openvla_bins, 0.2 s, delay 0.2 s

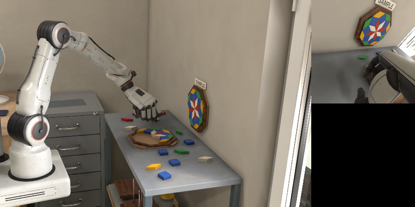R -36 89 1750, 9 89 45, 86 16 -49, 18, tips 24 39 155, 24 95 157, 9 62 104, -14 57 92, -31 57 81. Base. Camera 618, 3 -96 -28

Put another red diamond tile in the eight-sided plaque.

137 119 159 133 131 128 34 128 128 128 128 128 128 128 128 128 128 128 128 128 127 129 128 128 128
